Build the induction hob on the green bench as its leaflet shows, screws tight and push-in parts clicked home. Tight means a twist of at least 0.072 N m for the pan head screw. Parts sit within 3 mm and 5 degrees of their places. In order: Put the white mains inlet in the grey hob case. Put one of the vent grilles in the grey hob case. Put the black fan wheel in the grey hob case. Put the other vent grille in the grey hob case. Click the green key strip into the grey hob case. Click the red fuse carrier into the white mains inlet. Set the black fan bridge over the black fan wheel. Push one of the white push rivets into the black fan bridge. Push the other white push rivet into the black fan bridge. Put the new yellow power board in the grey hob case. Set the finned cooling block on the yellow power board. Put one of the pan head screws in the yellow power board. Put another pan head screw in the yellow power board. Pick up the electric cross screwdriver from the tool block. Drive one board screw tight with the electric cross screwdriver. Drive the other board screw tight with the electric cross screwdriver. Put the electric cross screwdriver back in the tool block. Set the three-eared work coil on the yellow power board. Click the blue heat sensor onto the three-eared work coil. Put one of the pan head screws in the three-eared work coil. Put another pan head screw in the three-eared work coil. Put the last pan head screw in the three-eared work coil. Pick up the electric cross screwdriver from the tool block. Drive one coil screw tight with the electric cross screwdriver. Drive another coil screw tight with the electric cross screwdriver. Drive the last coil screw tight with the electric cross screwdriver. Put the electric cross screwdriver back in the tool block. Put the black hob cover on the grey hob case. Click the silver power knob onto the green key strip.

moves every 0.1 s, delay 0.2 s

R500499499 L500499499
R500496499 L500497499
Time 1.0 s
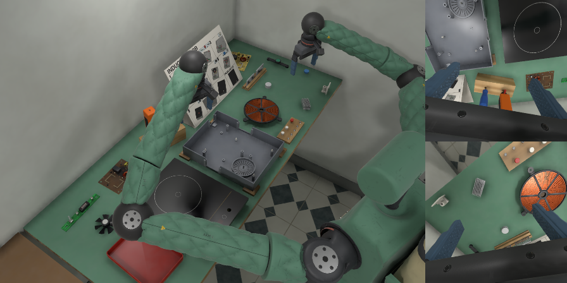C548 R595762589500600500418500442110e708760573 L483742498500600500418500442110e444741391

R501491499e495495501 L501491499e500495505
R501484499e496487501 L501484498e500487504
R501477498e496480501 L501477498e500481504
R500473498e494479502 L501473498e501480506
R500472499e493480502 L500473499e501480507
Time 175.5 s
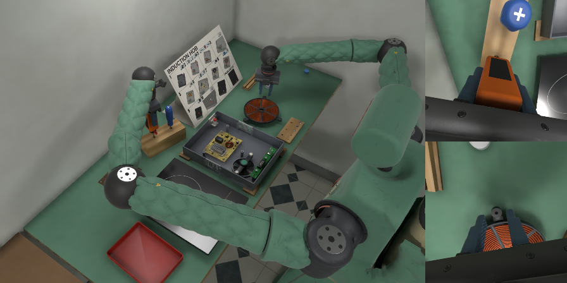C548 R561810603500600500597500476032e687741591 L437782528500600500561500421042e442716401

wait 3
L500498499
hold
hold
L500498499501500501522
hold
hold
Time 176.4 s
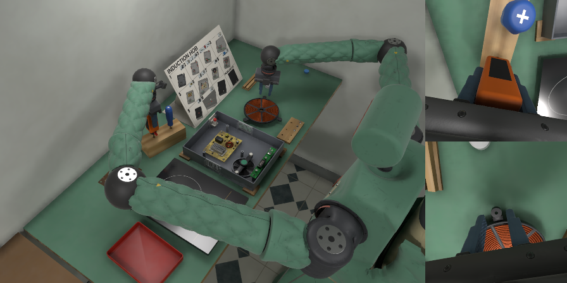C548 R561810603500600500597500476032e687741591 L437782528500600500561500421050e442716401

hold
hold
hold
L500499498
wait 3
L500487499e503496509
L500474499
L501459499500499500500
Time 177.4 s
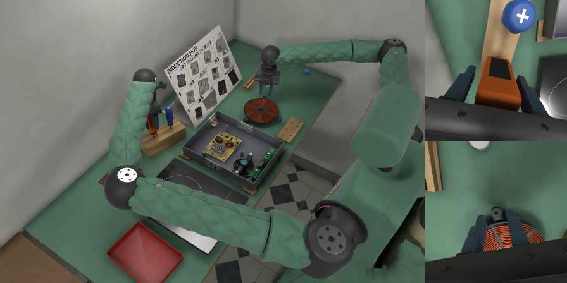C548 R561810603500600500597500476032e687741591 L437782528500600500561500421064e442715401

L504454499500497499503
L514457503500490500500
L527469508500482500493
L543486514500472500500e510489525
L553501518500463500489e512491530
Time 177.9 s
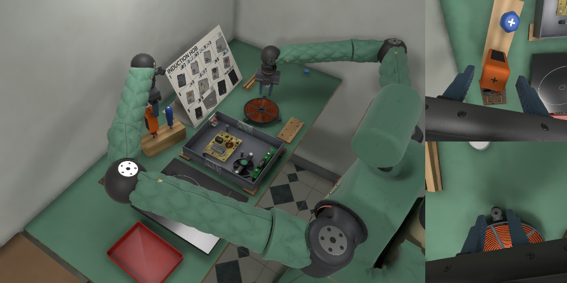C548 R561810603500600500597500476032e687741591 L441763529500600500568500427067e445705402

L558511519500457500500e513494533
L556516518500453500496e513497533
L551517516500452500500e513499533
L549519516500452499497e514499533
L545519514501453499500
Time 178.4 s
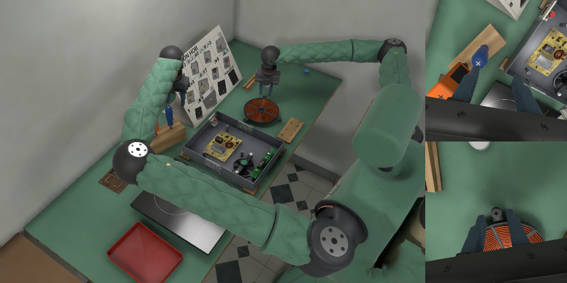C548 R561810603500600500597500476032e687741591 L467766540499600500599501489052e451700415

L545519514501452500496
L544519514500452500500
L544519514500453500497
L543520514500453500500
L544520514500453500496e522500536
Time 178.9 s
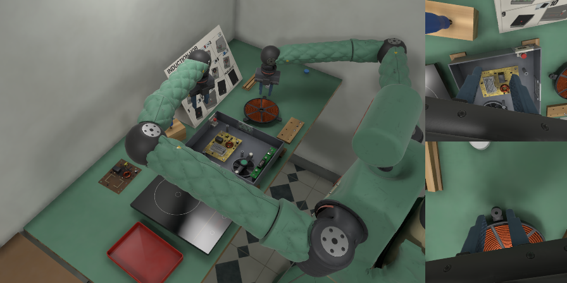C548 R561810603500600500597500476032e687741591 L490777548500600500574500567042e458697429

L546522514501452500500e525499538
L548523515501452500497e528500540
L550525516500453500500e531503543
L550527517500455500500
L550532517500459500500
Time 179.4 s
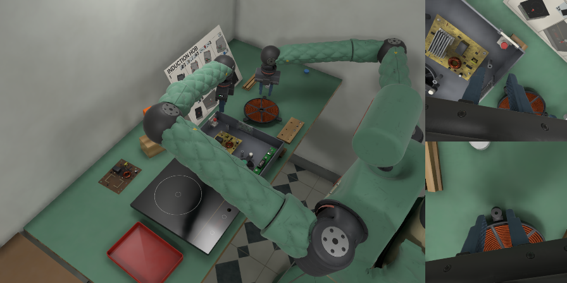C548 R561810603500600500597500476032e687741591 L516790558500600500492500600035e470694446

L543534514501466500497
L529531508501477499500
L515525503501486500500
L504516500501493500500
L501510499
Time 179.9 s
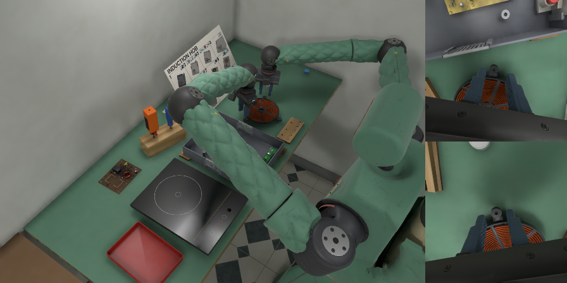C548 R561810603500600500597500476032e686741591 L534806564500600500444500583032e482698461

L499504498
hold
hold
hold
R500503499 L501502500500501500500
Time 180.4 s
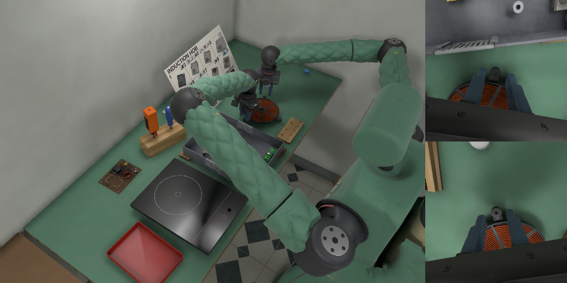C548 R561810603500600500597500476032e686741591 L535810564500600500441499581032e482699462

R501508500 L501507500
R501511500 L501510500
R500510500 L501510499
R500509499 L501510498
R500509498 L500509498
L500505499
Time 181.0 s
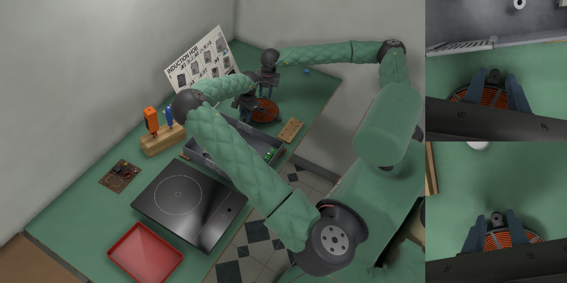C548 R561815603500600499597500476032e686743591 L535815565500600500441500581032e483703463

hold
hold
R500498499501499500468 L500498498500500500468
hold
R500498499500500500500
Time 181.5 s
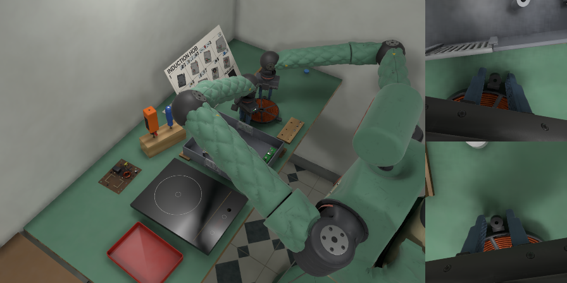C548 R561817603500600500597500476032e686743591 L535817565500600500441500581032e483704464

hold
hold
hold
hold
hold
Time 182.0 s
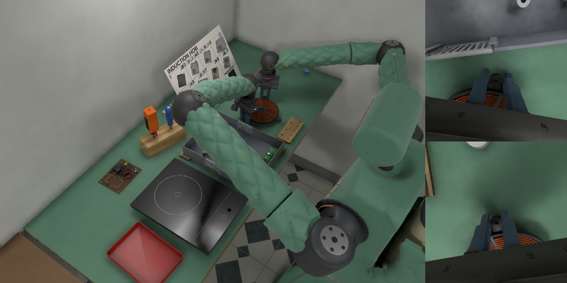C548 R561817603500600500597500477018e686743591 L535817565500600500441500581018e483704464

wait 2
R500488498 L500488498
R499476497 L499476497
R494460491 L494460492
R487452483e484487505 L487452483
R474455470 L474455470
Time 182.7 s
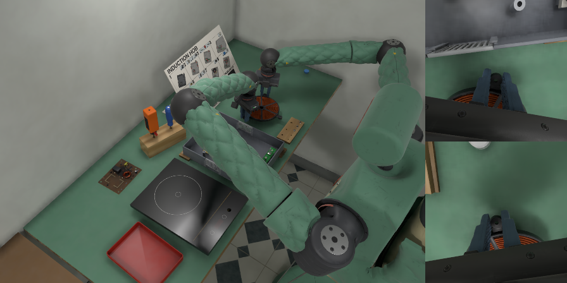C548 R560809602500600500597500477018e686742591 L534809564499600500441499581018e482699461

R463468459 L464469459
R456481453 L457481453e469488458
R454490450 L455490450e469492456
R455497449 L455496450e470497455
R457501450 L457500450e471503455
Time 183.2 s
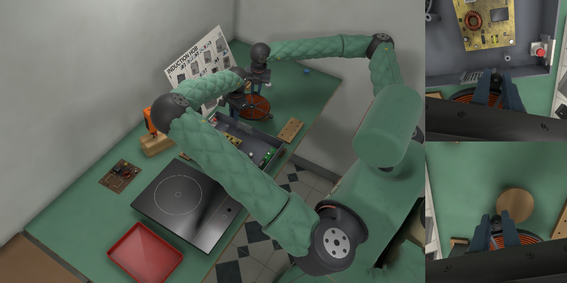C548 R542795582500600500597500477018e668737595 L516795544500600501442499581018e468687438

R456503450 L457503450e472505454
R457505451 L457506451e475507456
R461511455 L461511456e478511461
R467517461 L467517462e482514469
R481521477 L481521477
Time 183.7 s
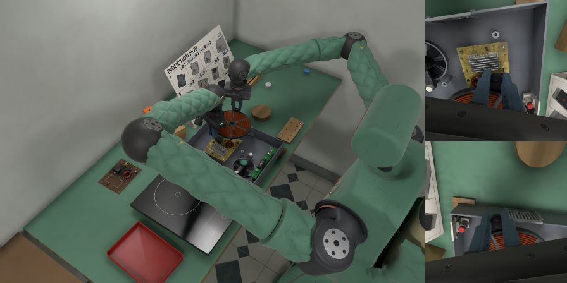C548 R520798557500600500597500477018e640738596 L494798519500600501442499581018e454687412

R492522490 L493523490
R500517499 L500518499
R501510500 L502511500
R501504499 L501504499
hold
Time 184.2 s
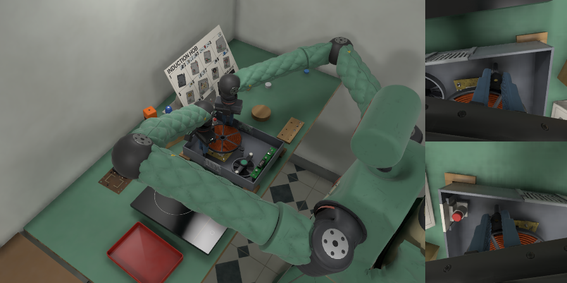C548 R515808552500600500597500477018e634743595 L489808513500600500442500581018e451691408

hold
hold
hold
hold
L501499499
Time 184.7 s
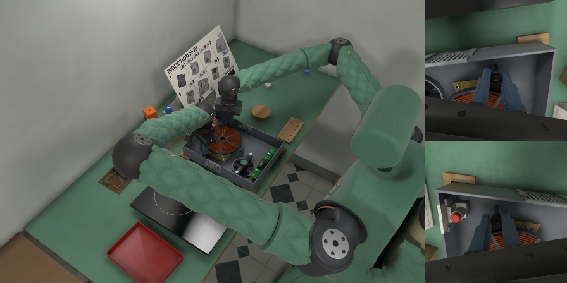C548 R515809552500600500597500477018e634743595 L489809513500600500442500581018e451692409

R501498499 L501499500
hold
R500498499 L500498499
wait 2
R500499498 L500499498
R500501498 L500501497500499500500
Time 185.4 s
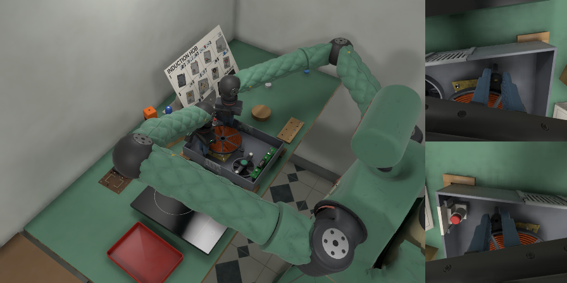C548 R515809552500600500597500477018e634743595 L489809513500600500442500581018e451692409

R500502498 L500503497
R500503498 L500503498
R500503499 L500503498
R500503499 L500503499
R500504499 L500503499
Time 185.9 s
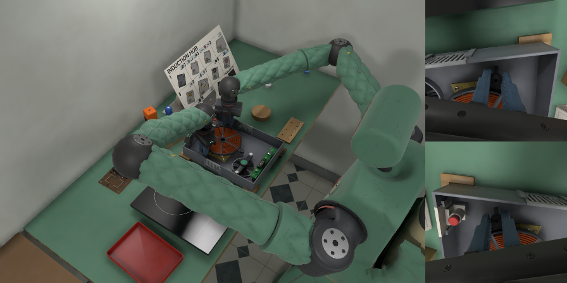C548 R515811552500600500597500477018e634744595 L489811513500600500441500581018e451693409

R500506499 L500504499
R500506499 L500503499
R500505499
hold
hold
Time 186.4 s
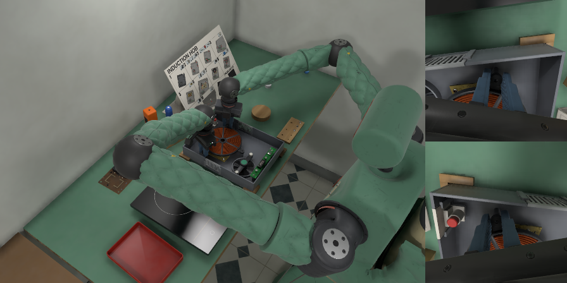C548 R515812552500600500597500477018e633745595 L489812513500600500441500581018e451694410

hold
R500501499 L500500499
R500499499500500500515 L500499499500500500514
R500499499500500500509 L500499499500500500509
hold
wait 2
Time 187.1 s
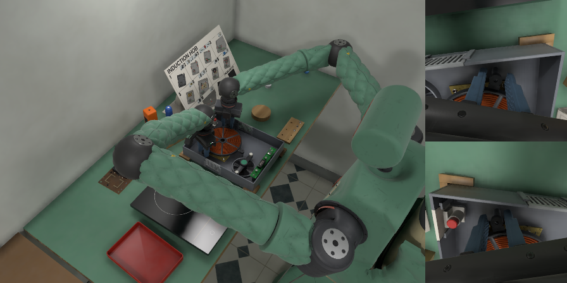C548 R515812552500600500597500477027e633745595 L489813513500600500441500581031e451694410

hold
hold
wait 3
R500498498 L500499498
R500498497
hold
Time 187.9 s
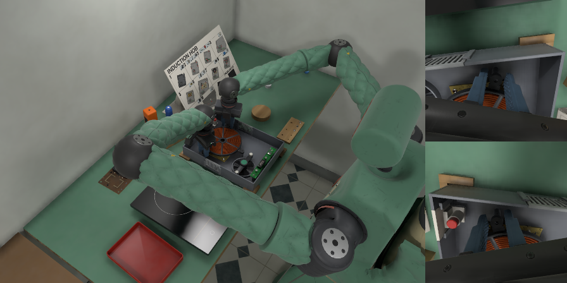C548 R515812552500600500597500477027e633745595 L489812513500600500441500581027e451694410

hold
hold
R500488499 L500487498
R500476499 L500474498500500500505
R503464501501497500500 L499460499e503485493
R509463506501494500504 L498454500500500500503e504482492
